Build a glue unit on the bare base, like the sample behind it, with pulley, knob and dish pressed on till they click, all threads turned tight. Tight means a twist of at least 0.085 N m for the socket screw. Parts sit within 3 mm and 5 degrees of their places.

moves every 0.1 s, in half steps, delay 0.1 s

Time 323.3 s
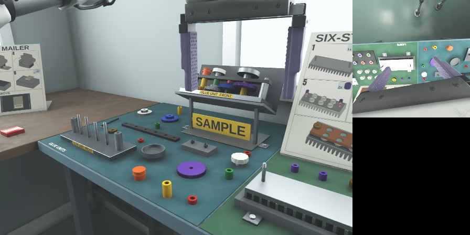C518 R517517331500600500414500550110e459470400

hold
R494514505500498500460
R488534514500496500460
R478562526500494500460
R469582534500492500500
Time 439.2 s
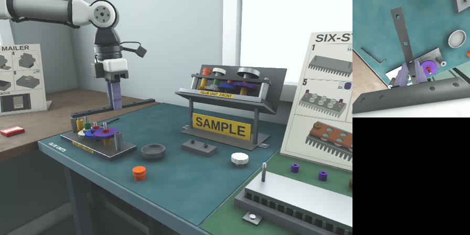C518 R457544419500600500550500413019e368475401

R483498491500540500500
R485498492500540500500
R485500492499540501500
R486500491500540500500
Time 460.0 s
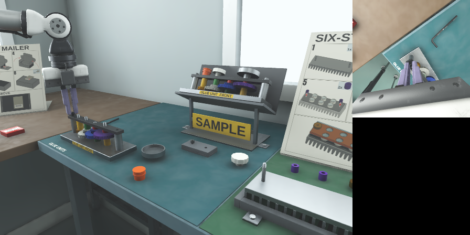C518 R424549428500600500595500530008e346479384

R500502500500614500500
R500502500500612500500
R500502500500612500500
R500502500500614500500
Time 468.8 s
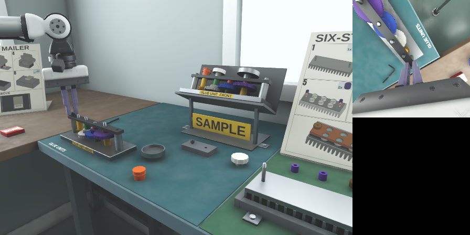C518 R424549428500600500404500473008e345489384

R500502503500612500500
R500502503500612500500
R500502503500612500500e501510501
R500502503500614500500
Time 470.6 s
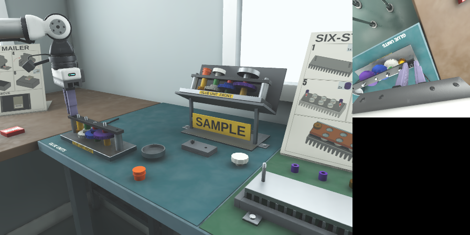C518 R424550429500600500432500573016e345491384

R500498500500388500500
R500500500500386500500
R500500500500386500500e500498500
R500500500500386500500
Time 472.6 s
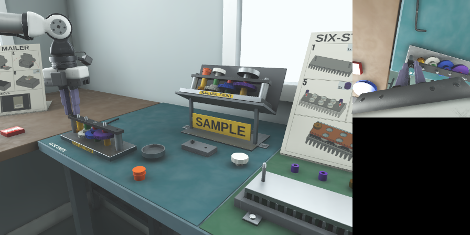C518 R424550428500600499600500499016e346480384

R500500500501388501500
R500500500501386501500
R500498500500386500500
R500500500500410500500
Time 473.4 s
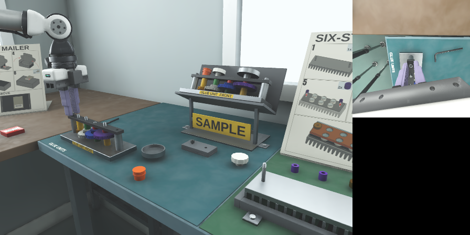C518 R424550429500600500546500589016e347476384

R500500500
hold
hold
hold
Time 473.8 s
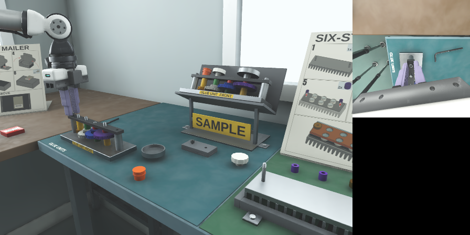C518 R424550428500600500546500589010e347476384

hold
R501500501500524500500
R501500501500566500500e496518501
R501502501500598500500
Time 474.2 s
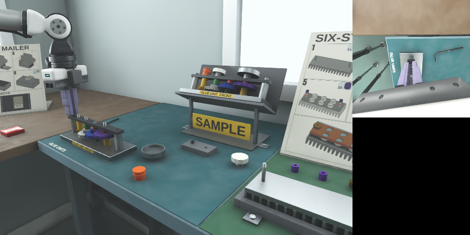C518 R424550428499600500556501583008e347477384

R500502500501612499500
R500502500501614499500
R500502500500614500500
R500502500499612501500
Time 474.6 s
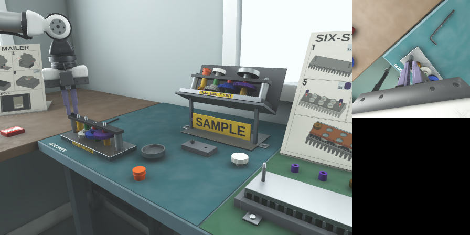C518 R424550428500600500598500521008e346480384

R500502500499614501500e497520503
R500502500500614500500
R500502500500614500500
R500502500500612500500
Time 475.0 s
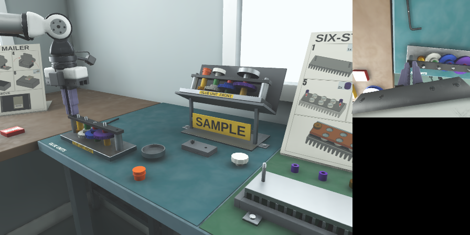C518 R424550428500600500583500445008e346483384

R500502500500612500500
R499502501500614500500
R499502501499614501500e499516501
R499502501499614501500
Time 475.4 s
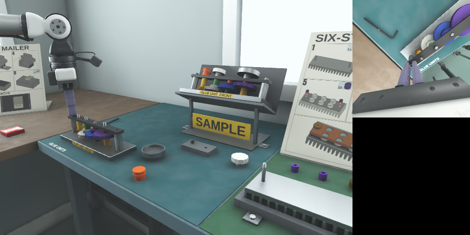C518 R424550428500600500519500402008e345486384

R499502501500612500500
R499502501500612500500
R499502501500612500500
R499502501500614500500
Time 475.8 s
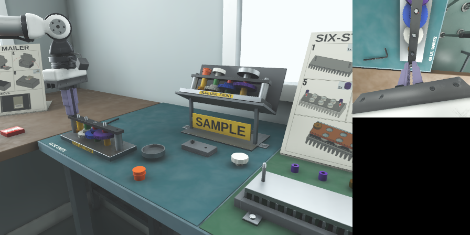C518 R424550428500600500444500417008e345487384

R499502501500614500500
R499502501500614500500e501512501
R500502503500612500500
R500502503500612500500
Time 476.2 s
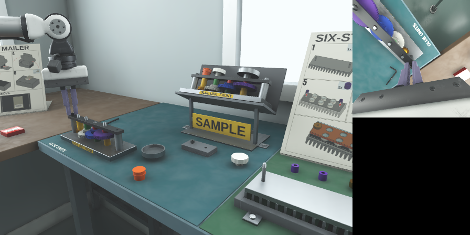C518 R424550428500600500401500483008e345489384

R500502503500614500500
R500502503501614499500
R500502503501614499500
R500502503501590499500
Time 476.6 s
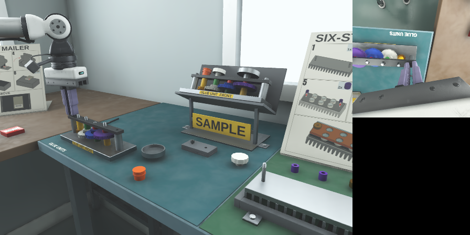C518 R424550428500600500419500558008e345490384

R501502501501548501500
hold
hold
R501502501500498500510
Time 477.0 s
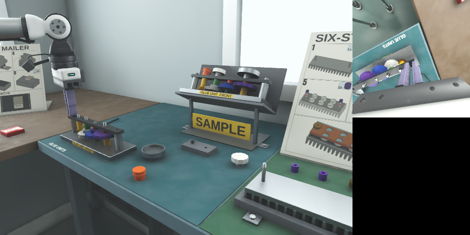C518 R424550428500600500441500580008e345490384

R501502501500498500508
hold
hold
hold
hold
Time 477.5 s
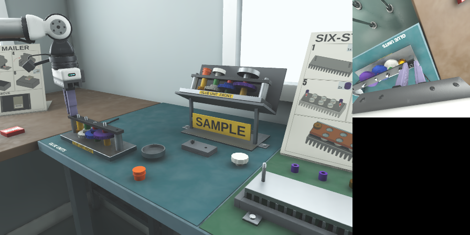C518 R424550429500600500440500580016e345490384

R500498500501492499500
R500500500501456499500e499508499
R500500500500416500500
R500500500500392500500
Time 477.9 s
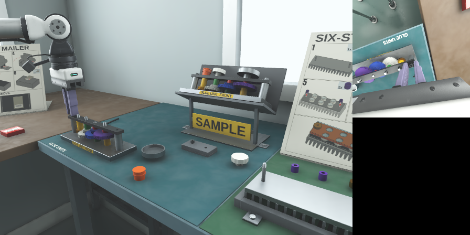C518 R424550428500600500420500560016e345491384

R499500501500388500500
R500500500500386500500
R500500500500386500500
R500500500500386500500
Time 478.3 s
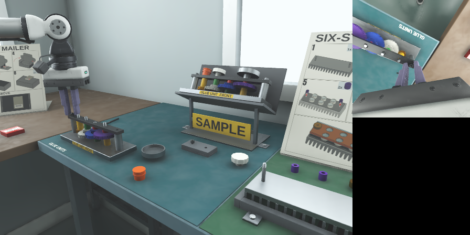C518 R424550429500600501401500485016e345489384

R500500500500388500500
R500500500500388500500
R500500500500386500500
R500500500500386500500
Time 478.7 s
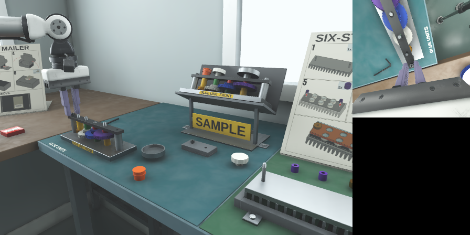C518 R424550429499600500442500419016e345487384

R500500500500386500500
R500500500501388499500
R500500500501388499500
R499500499500386500500e497496497
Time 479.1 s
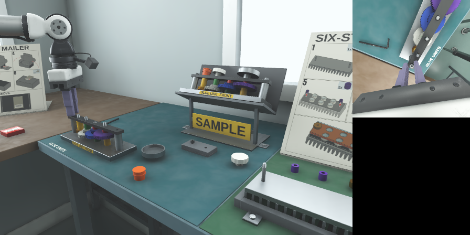C518 R424550429500600500517500401016e345485384

R500500500500386500500
R500500500500386500500
R500500500500388500500
R500500500500388500500
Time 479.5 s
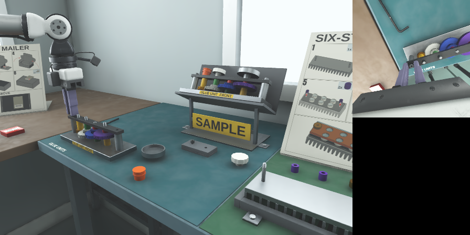C518 R424550428500600500582500443016e346483384

R500500500500386500500
R500500500500386500500
R500500500500386500500
R500500500500388500500
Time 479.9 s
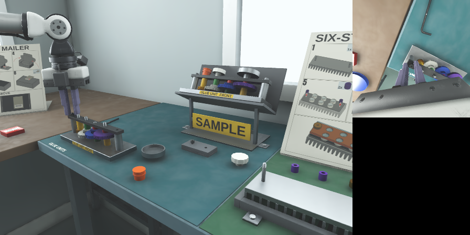C518 R424550428500600500598500519016e346480384

R500500500500388500500e501490499
R500500500500386500500
R500500500500394500500
R500500500500430500500
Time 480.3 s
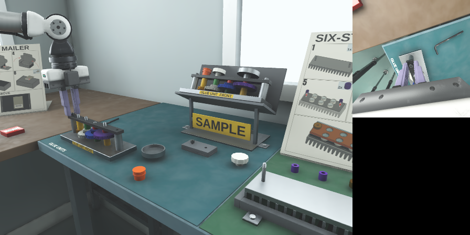C518 R424550429500600500557500582016e347478384

hold
hold
R500498500500500500484
hold
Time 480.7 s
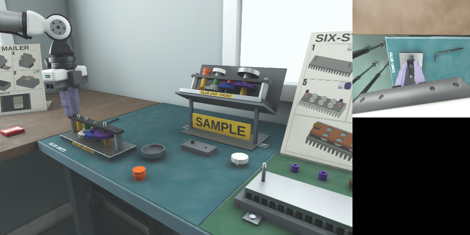C518 R424550428500600500546500589016e347477383

R500500500
hold
hold
hold
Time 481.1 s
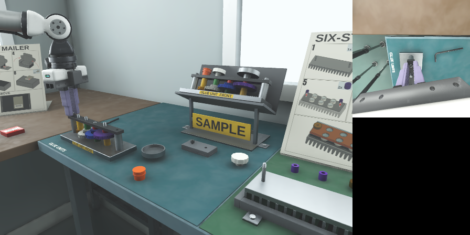C518 R424550428500600500546500589009e347477383

hold
hold
R501500501500508500500
R501500501500544500500
R501500501500584500500
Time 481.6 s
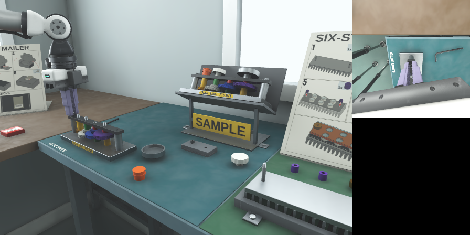C518 R424550428500600500550500587008e347477384

R501500501500608500500e497520503
R500500500500614500500
R500500500500616500500
R500500500500614500500
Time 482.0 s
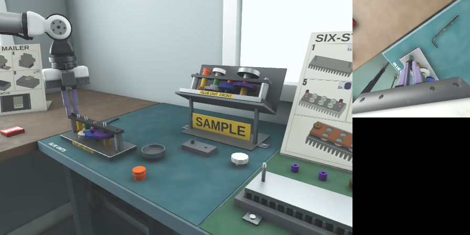C518 R424550428500600500595500531008e346481384

R500500500500614500500
R500500500500614500500
R500500500500614500500e499518501
R500500500500612500500
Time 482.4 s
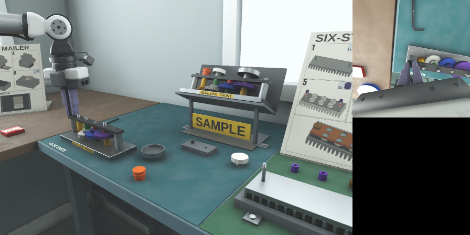C518 R424550428499600500588501453008e346483384

R500500500500612500500
R500500500500614500500
R499500501500614500500
R499500501500614500500
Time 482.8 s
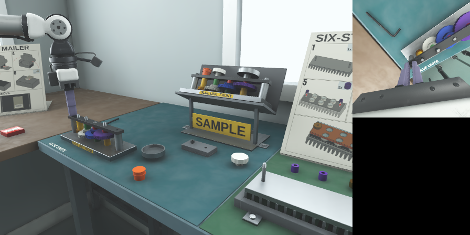C518 R424550428500600500528501404008e345485384

R499500501500612500500e497518500
R499500501500612500500
R499500501499612501500
R499500501499614501500
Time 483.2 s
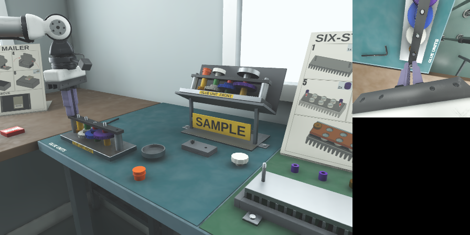C518 R424550428500600500452500412008e345488384

R499500501500614500500
R499500501500614500500
R500500503500612500500e501510501
R500500503500612500500
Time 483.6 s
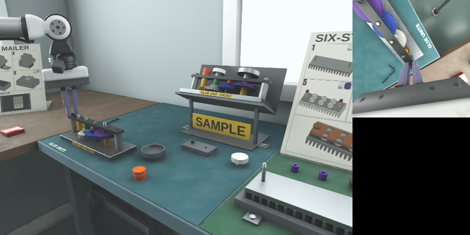C518 R424550428500600500404500473008e345489384

R500500503500614500500
R500500503503614500500
R500500503501614499500
R500500503501606499500
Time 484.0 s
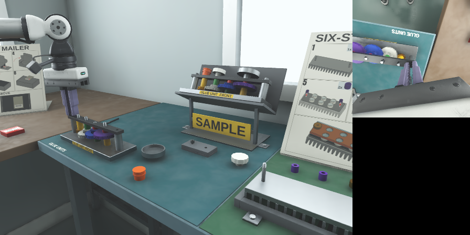C518 R424550428500600500413500550008e345491384

R500500503500568500500
R501500501501528501500
hold
hold
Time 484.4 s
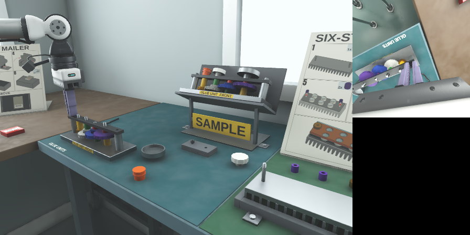C518 R424550428500600500440500580008e345491384

R500500503501500499510
R500500503501500499508
hold
R501500501500498500500
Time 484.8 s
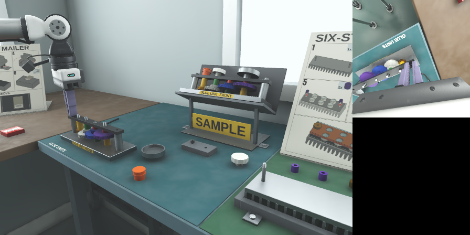C518 R424550428500600500441500581009e345491384

hold
hold
R500500500500492500500
R500500500500456500500
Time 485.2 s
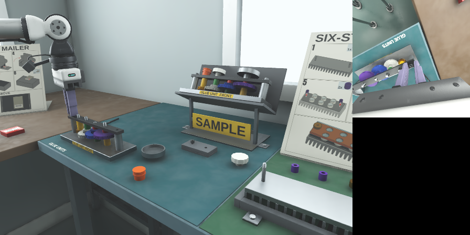C518 R424550429500600500439500579016e345491384

R500500500500416500500e500498500
R500500500500392500500
R500500500500388500500
R500500500500386500500
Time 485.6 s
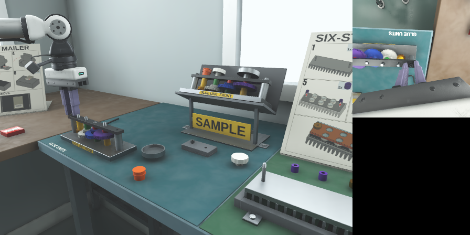C518 R424550429500600500403500524016e345490384

R500500500500386500500e500498500
R500500500500386500500
R500500500500388500500
R500500500500388500500
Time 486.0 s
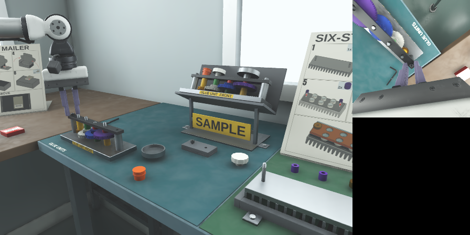C518 R424550429500600500415500448016e345489384

R500500500500386500500
R500500500500386500500
R500500500500386500500
R500500500500388500500
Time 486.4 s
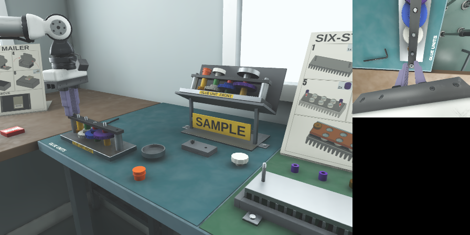C518 R424550429500600500478500403016e345487384

R500500500500388500500e500496500
R500500500500386500500
R500500500500386500500
R500500500500386500500
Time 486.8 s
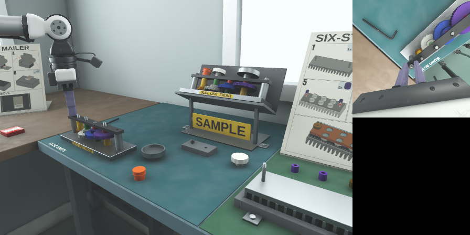C518 R424550429500600500554500416016e346485384

R500500500500388500500
R500500500500388500500
R500500500500386500500
R500500500500386500500
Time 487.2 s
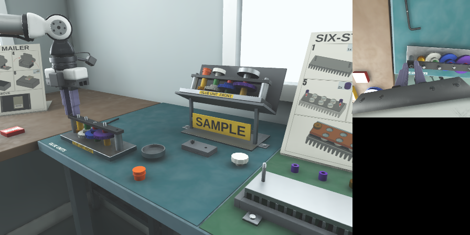C518 R424550429500600500598500479016e346482384

R500500500500386500500
R500500500500388500500e501490499
R500500500500388500500
R500500500500386500500
